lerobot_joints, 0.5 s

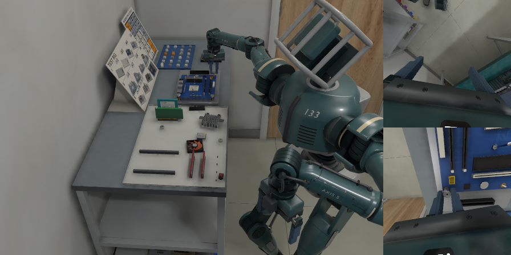R joints 97 121 -103 41 -88 83 -144, -63 -801 913, 0 0 -100, 90 -45 0, 19. L joints 106 58 -83 108 105 -106 53, 413 262 1115, 0 0 -100, 0 100 0, 110. Torso joints 406. Base. Camera 880 701 1916, -37 -70 -62, -87 49 -4
{"right_j1.pos": 97.5, "right_j2.pos": 121.3, "right_j3.pos": -102.8, "right_j4.pos": 40.5, "right_j5.pos": -87.7, "right_j6.pos": 83.0, "right_j7.pos": -144.0, "right_grip.pos": 17, "left_j1.pos": 106.1, "left_j2.pos": 57.5, "left_j3.pos": -83.5, "left_j4.pos": 108.0, "left_j5.pos": 104.9, "left_j6.pos": -106.2, "left_j7.pos": 53.1, "left_grip.pos": 100, "t1.pos": 405.9, "forward.pos": 0.0, "left.pos": 0.0, "turn_left.pos": 0.0}

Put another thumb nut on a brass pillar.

{"right_j1.pos": 99.8, "right_j2.pos": 120.6, "right_j3.pos": -105.6, "right_j4.pos": 38.6, "right_j5.pos": -87.5, "right_j6.pos": 81.8, "right_j7.pos": -145.0, "right_grip.pos": 0, "left_j1.pos": 106.3, "left_j2.pos": 57.2, "left_j3.pos": -83.5, "left_j4.pos": 108.0, "left_j5.pos": 105.0, "left_j6.pos": -106.3, "left_j7.pos": 53.4, "left_grip.pos": 100, "t1.pos": 405.7, "forward.pos": 0.0, "left.pos": 0.0, "turn_left.pos": 0.0}
